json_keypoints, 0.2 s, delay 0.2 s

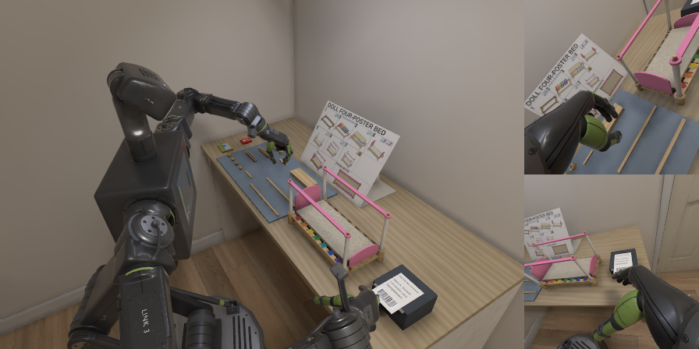R 448 -286 180, -25 71 -66, 97 18 -18, 96, tips 15 -12 123, 21 106 124, 4 106 125, -13 107 122, -28 104 102. L 394 319 174, 2 0 -100, -100 9 -2, 24, tips 15 -28 125, 24 -66 125, 7 -66 126, -10 -40 66, -21 -39 59. Base. Camera 271 -718 839, 4 82 -57, 99 -10 -7
{"right": {"points": [478.5, -371.2, 259.1, 391.9, -296.8, 190.3, 504.1, -275.5, 169.9], "thumb": [15.0, -12.0, 123.1], "index": [21.1, 105.6, 124.2], "middle": [4.0, 106.3, 125.3], "ring": [-12.5, 106.7, 121.6], "little": [-28.1, 104.4, 102.2]}, "left": {"points": [392.2, 318.6, 293.7, 372.3, 321.0, 173.4, 415.8, 317.2, 174.1], "thumb": [14.8, -27.5, 124.7], "index": [23.6, -66.0, 125.5], "middle": [6.6, -66.3, 125.6], "ring": [-9.8, -40.0, 65.8], "little": [-20.9, -39.5, 59.4]}, "base": [0.0, 0.0, 0.000]}

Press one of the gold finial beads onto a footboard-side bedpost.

{"right": {"points": [478.1, -371.2, 259.3, 391.5, -296.8, 190.6, 503.6, -275.4, 170.2]}, "left": {"points": [341.4, 401.7, 253.9, 323.2, 406.7, 133.4, 365.8, 396.5, 134.5], "thumb": [15.0, -27.7, 124.6], "index": [23.6, -66.1, 125.5], "middle": [6.6, -66.4, 125.5], "ring": [-9.8, -39.9, 65.7], "little": [-20.6, -39.5, 59.4]}, "base": [0.1, -0.1, 0.000]}
